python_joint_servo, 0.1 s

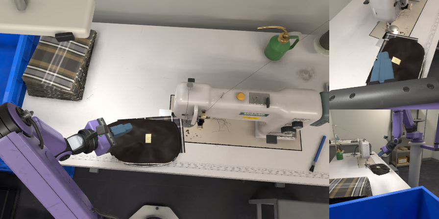R joints -30 -9 47 135 -88 54 2, 411 78 144, 47 -67 -58, -82 -57 0, 0. Camera 198 -70 977, 32 4 -95, 8 -100 -1
arm.servo_j([-0.522, -0.156, 0.822, 2.354, -1.528, 0.951, 0.041])
arm.gripper.move(0.000)

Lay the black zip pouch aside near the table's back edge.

arm.servo_j([-0.513, -0.165, 0.855, 2.355, -1.552, 0.950, 0.081])
arm.gripper.move(0.015)
